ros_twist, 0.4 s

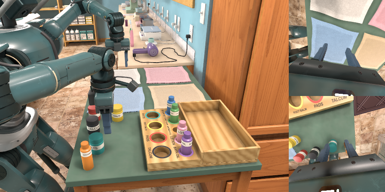R 340 -249 127, 0 1 -100, -1 -100 -1, 49. L 379 229 154, 0 0 -100, 100 -1 0, 58. Base. Camera 396 -853 522, 8 89 -45, 99 -11 -2

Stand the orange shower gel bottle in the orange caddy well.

right_twist: {linear: {x: -0.153, y: -0.085, z: -0.008}, angular: {x: -0.01, y: 0.01, z: 0.00}}
right_gripper: {position: 0.052}
left_twist: {linear: {x: 0.000, y: 0.000, z: 0.000}, angular: {x: 0.00, y: 0.00, z: 0.00}}
left_gripper: {position: 0.058}
cmd_vel: {linear: {x: 0.000, y: 0.000}, angular: {z: 0.000}}
